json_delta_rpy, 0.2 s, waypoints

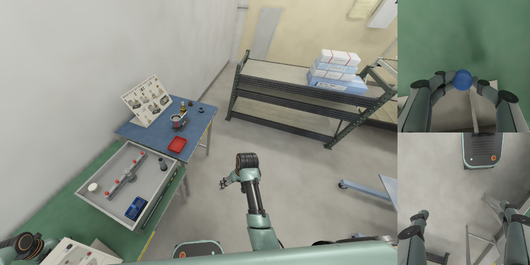R 395 -213 954, 0 0 -100, 0 100 0, 126, tips 0 -75 146, 12 74 147, -12 74 147. L 191 616 832, -2 0 -100, 71 -70 -1, 26, tips 0 21 145, 12 -21 146, -12 -22 146. Base. Camera 130 -3 1661, 68 -5 -74, -7 -100 0

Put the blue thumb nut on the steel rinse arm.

{"right": {"position": {"x": 0.6, "y": -0.4, "z": -0.3}, "rotation": {"roll": 0.1, "pitch": 0.1, "yaw": 0.0}}, "left": {"position": {"x": 35.6, "y": -16.6, "z": 33.7}, "rotation": {"roll": -0.5, "pitch": 1.1, "yaw": 3.0}, "grip": 0.09, "thumb": {"thumb_x": 0.0, "thumb_y": -19.3, "thumb_z": -8.2}, "index": {"index_x": 0.0, "index_y": 17.5, "index_z": -5.7}, "middle": {"middle_x": 0.0, "middle_y": 17.9, "middle_z": -6.0}}, "base": {"forward": 0.0, "left": 0.2, "turn_left": 0.0}}
